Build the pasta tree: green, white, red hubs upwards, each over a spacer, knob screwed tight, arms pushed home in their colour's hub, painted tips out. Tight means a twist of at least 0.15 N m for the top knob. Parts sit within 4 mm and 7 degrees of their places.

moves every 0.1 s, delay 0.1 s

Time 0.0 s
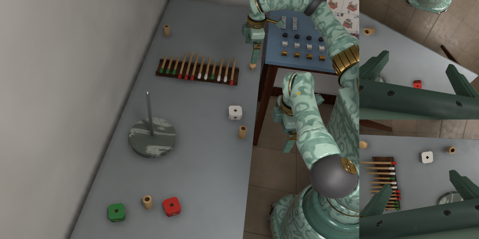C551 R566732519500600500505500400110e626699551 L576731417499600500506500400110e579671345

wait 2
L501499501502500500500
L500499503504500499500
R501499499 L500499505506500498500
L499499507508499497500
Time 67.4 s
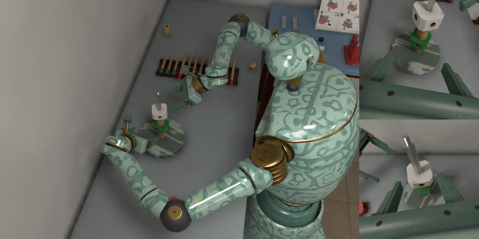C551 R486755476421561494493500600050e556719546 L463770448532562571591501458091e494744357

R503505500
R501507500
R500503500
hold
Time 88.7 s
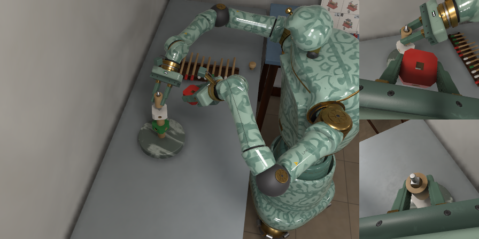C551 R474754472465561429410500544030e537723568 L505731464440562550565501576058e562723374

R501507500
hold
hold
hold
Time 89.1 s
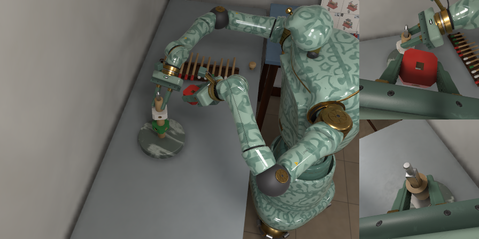C551 R474758472465561429410500544030e537725568 L505731464440562550565501576058e562723374

R500500500500500500517
hold
hold
R501499500
R502497501 L500499500
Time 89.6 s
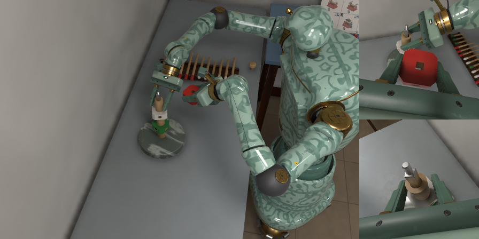C551 R474758472465561429410500544047e537726568 L505731464440562550565501576058e562723374

R503495504 L497499500
R505491511 L492500500
R508485519 L486500500
R510481528 L481499500
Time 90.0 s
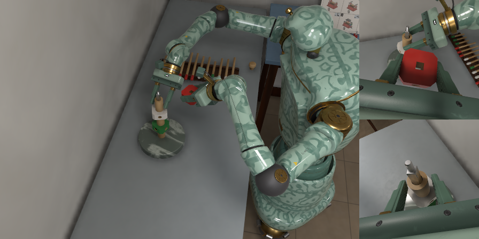C551 R475756475465561429410500544047e538724571 L503731464440562550565501576058e561724374

R509482537 L477499500
R505487543 L476499499
R501493546 L479499499
R500498539 L485499500
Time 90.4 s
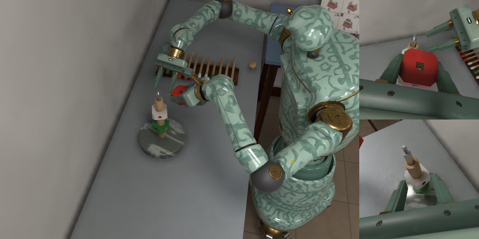C551 R479749490465561429410500544047e544722584 L493731464440562550565501576058e558724378

R500499526 L490499500
R500500514 L495499499
R500500506 L499499499
hold
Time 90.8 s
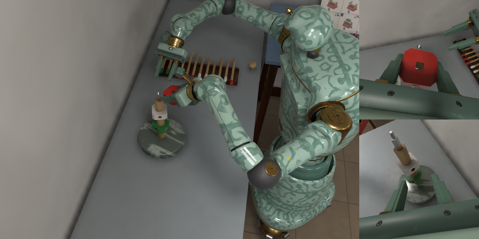C551 R479749503465561429410500544047e549724592 L488731464440562550565501576058e557725380

hold
hold
L495499505
L488500511
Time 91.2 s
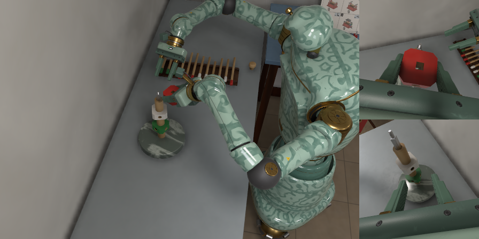C551 R479749503465561429410500544047e549724592 L487731464440562550565501576058e557725380

L480501518500500501500
L474502523
L476503521
L482504516
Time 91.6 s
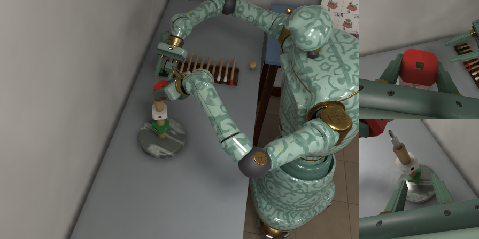C551 R478749503465561429410500544047e549724592 L477732472440562550565501576058e551724388

L490506509
L496509503
L500510501
L501510500
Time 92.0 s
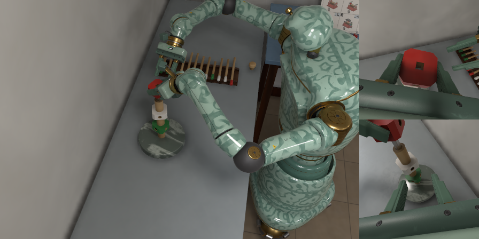C551 R479749503465561429410500544047e549724592 L473736476439562550565502576058e548726394

L501510500
L501509500
L501506500
L501503500
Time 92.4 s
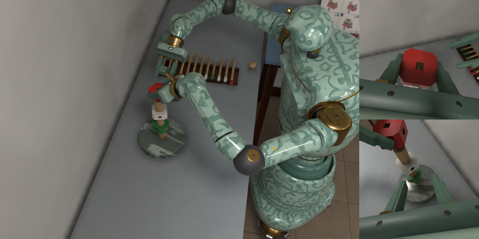C551 R478749503465561429410500544047e549724592 L473740476439562550565502576058e548728393

L501501500
hold
hold
L501503500
L501507500
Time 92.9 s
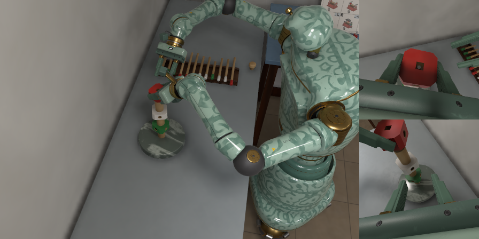C551 R479749503465561429410500544047e549724592 L473741476439561550565502576058e548729393

L501510500
L501510500
L500507500
L500504500
